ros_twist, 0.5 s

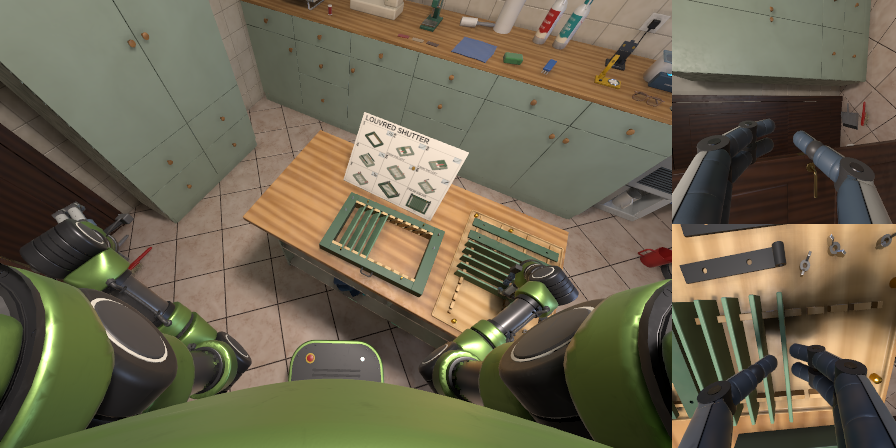R 350 -557 88, 0 0 -100, -87 49 0, 13, tips 0 -16 146, 12 14 146, -12 15 147. L 391 589 422, 64 72 -26, -20 -17 -96, 20, tips 0 19 146, 12 -18 147, -12 -18 147. Base. Camera 98 1 931, 49 1 -87, 2 -100 0

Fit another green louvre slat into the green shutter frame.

right_twist: {linear: {x: 0.000, y: 0.000, z: -0.076}, angular: {x: 0.00, y: 0.00, z: -0.02}}
right_gripper: {position: 0.014}
right_thumb: {thumb_x: 0.000, thumb_y: 0.000, thumb_z: 0.000}
right_index: {index_x: 0.000, index_y: 0.000, index_z: 0.000}
right_middle: {middle_x: 0.000, middle_y: 0.000, middle_z: 0.000}
left_twist: {linear: {x: 0.000, y: 0.000, z: 0.000}, angular: {x: 0.00, y: 0.00, z: 0.00}}
left_gripper: {position: 0.020}
left_thumb: {thumb_x: 0.000, thumb_y: 0.000, thumb_z: 0.000}
left_index: {index_x: 0.000, index_y: 0.000, index_z: 0.000}
left_middle: {middle_x: 0.000, middle_y: 0.000, middle_z: 0.000}
cmd_vel: {linear: {x: 0.000, y: 0.000}, angular: {z: 0.000}}
